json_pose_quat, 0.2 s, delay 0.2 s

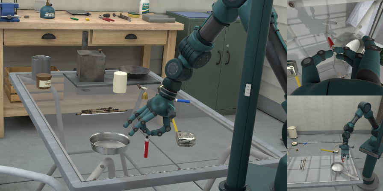R 186 529 90, -18 29 -94, -62 71 34, 4, tips 0 -15 129, 35 78 145, 12 6 130, -12 9 131, -35 78 145. Camera -1286 6 703, 90 34 -29, 37 -92 8
{"arm": {"position": [0.186, 0.529, 0.090], "rotation": [0.033, 0.339, -0.925, -0.171], "gripper": 0.004, "thumb": [0.000, -0.015, 0.129], "index": [0.035, 0.078, 0.145], "middle": [0.012, 0.006, 0.130], "ring": [-0.012, 0.009, 0.131], "little": [-0.035, 0.078, 0.145]}}

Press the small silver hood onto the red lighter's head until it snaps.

{"arm": {"position": [0.185, 0.530, 0.088], "rotation": [0.030, 0.353, -0.920, -0.170], "gripper": 0.000, "thumb": [0.000, -0.007, 0.124], "middle": [0.012, 0.003, 0.129], "ring": [-0.012, 0.001, 0.126], "little": [-0.035, 0.078, 0.146]}}
